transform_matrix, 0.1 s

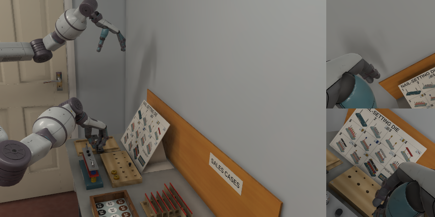R 613 -202 172, 4 0 -100, 100 8 4, 3, tips 22 46 153, 34 68 154, 9 70 155. L 800 131 588, 0 0 -100, -100 0 0, 119, tips 22 14 152, 30 -130 154, 6 -130 154. Base. Camera 236 -1608 888, 44 83 -34, 89 -45 5
right matrix: -0.078 0.996 0.042 0.613 0.997 0.078 0.002 -0.202 -0.001 0.042 -0.999 0.172; gripper: 0.003; thumb: 0.022 0.046 0.153; index: 0.034 0.068 0.154; middle: 0.009 0.070 0.155
left matrix: -0.002 -1.000 0.001 0.800 -1.000 0.002 -0.002 0.131 0.002 -0.001 -1.000 0.588; gripper: 0.119; thumb: 0.022 0.014 0.152; index: 0.030 -0.130 0.154; middle: 0.006 -0.130 0.154
base: 0.000 0.000 0.000

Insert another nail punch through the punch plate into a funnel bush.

right matrix: -0.078 0.996 0.032 0.584 0.997 0.078 0.003 -0.206 0.000 0.032 -0.999 0.170; gripper: 0.000; thumb: 0.022 0.057 0.149; index: 0.033 0.064 0.152; middle: 0.009 0.064 0.152
left matrix: -0.002 -1.000 0.001 0.800 -1.000 0.002 -0.001 0.131 0.001 -0.001 -1.000 0.587
